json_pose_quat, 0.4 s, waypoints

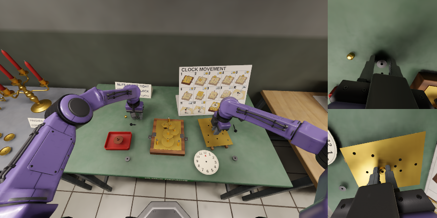R 516 -289 40, -1 0 -100, 99 11 -1, 18. L 633 166 14, 0 0 -100, -6 -100 0, 38. Base. Head 0 50. Camera 129 -1 695, 64 0 -77, 0 -100 0
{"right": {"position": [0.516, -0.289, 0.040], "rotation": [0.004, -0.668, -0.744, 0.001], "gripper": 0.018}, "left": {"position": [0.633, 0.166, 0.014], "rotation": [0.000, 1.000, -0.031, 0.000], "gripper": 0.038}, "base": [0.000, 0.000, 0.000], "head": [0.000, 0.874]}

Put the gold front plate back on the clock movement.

{"right": {"position": [0.505, -0.167, 0.141], "rotation": [0.000, -0.699, -0.715, 0.000], "gripper": 0.000}, "left": {"position": [0.632, 0.166, 0.015], "rotation": [0.001, 1.000, -0.031, 0.000]}}
